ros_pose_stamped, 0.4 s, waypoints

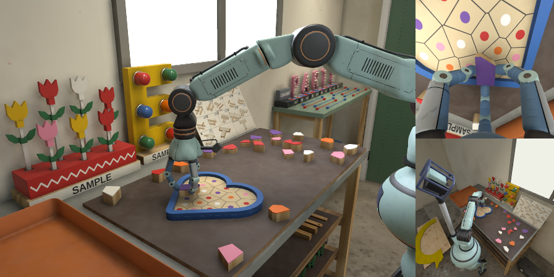R 522 404 65, 0 0 -100, -17 99 0, 36, tips 0 -24 147, 24 14 146, -22 14 146. Base. Camera -68 1015 481, 61 -73 -31, -77 -64 -2
pose: {position: {x: 0.5219, y: 0.4037, z: 0.0648}, orientation: {x: 0.084, y: -0.996, z: 0.002, w: 0.001}}
gripper: {position: 0.0357}
thumb: {thumb_x: 0.0000, thumb_y: -0.0241, thumb_z: 0.1469}
index: {index_x: 0.0240, index_y: 0.0139, index_z: 0.1465}
middle: {middle_x: -0.0219, middle_y: 0.0136, middle_z: 0.1463}
base: {forward: 0.0000, left: 0.0000, turn_left: 0.000}

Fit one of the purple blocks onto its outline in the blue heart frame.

pose: {position: {x: 0.5262, y: 0.4073, z: 0.0583}, orientation: {x: 0.080, y: -0.997, z: 0.002, w: 0.001}}
gripper: {position: 0.0212}
thumb: {thumb_x: 0.0000, thumb_y: -0.0183, thumb_z: 0.1446}
index: {index_x: 0.0166, index_y: 0.0084, index_z: 0.1435}
middle: {middle_x: -0.0161, middle_y: 0.0097, middle_z: 0.1442}
base: {forward: 0.0000, left: -0.0001, turn_left: 0.000}
